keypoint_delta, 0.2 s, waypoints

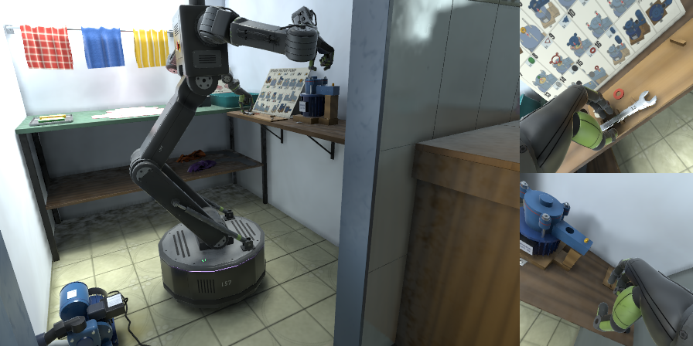R 249 20 1355, 1 100 0, 88 0 47, 23, tips 17 21 106, 17 73 107, 6 44 74, -10 40 66, -21 39 60. L -88 234 1910, -1 100 1, -90 -1 -44, 26, tips 15 -26 124, 24 -67 125, 6 -67 125, -10 -40 66, -21 -39 60. Base. Camera 1027, -1 32 95, 100 3 0

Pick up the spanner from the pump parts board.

R500500500496500498504500502t500500500i500501500m500500500r500500500l500500500 L500506501504501501496501498t500500500i500500500m500500500r500500500l500500500 B500500500
